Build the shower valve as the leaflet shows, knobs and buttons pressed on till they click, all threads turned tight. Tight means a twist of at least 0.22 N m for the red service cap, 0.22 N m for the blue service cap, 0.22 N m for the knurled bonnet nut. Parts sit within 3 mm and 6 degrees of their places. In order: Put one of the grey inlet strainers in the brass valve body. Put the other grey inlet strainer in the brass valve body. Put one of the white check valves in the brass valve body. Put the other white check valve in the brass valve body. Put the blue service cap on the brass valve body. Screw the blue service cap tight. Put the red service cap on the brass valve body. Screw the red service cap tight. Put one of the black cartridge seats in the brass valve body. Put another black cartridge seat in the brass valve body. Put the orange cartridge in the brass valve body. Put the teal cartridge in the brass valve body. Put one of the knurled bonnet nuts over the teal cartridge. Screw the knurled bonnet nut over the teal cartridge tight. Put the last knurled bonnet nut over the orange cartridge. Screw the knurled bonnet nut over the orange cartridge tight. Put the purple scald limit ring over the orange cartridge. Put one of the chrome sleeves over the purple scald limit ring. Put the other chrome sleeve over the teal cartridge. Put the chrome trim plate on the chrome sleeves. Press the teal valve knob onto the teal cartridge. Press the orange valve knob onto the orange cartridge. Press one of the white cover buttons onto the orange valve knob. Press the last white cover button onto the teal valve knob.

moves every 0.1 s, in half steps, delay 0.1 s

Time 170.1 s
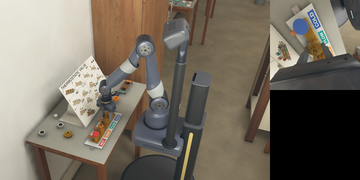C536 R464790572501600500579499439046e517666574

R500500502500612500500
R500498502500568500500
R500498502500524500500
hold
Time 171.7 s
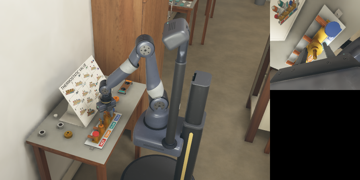C536 R464791572501600500573499568054e517666574

R500500500500384500500
R502500500500382500500
R502500502500382500500
R500498502500380500500
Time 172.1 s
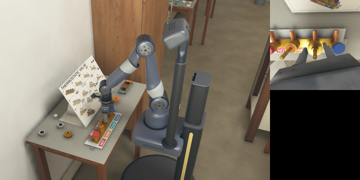C536 R464790572501600500494500600054e517666574

R500498502500382500500
R500500500500382500500
R502500500500380500500
R502500500500380500500
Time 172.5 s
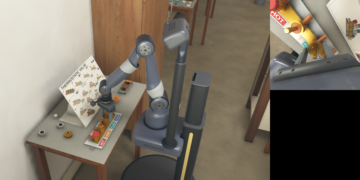C536 R464791572501600500418501557054e517666574

R502500502500380500500
R500500502500382500500
R500498502500384500500
R500498502500384500500
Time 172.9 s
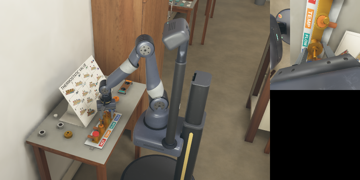C536 R464791572501600500402501481054e517666574

R500500500500382500500
R502500500500384500500
R502500502500388500500
R502498502498430500500
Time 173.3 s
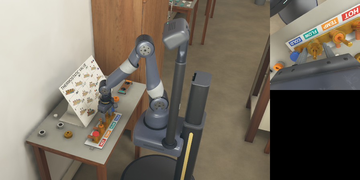C536 R464791572501600500452501412054e516666574

hold
R500500500500498502500
hold
R500498502500500500500
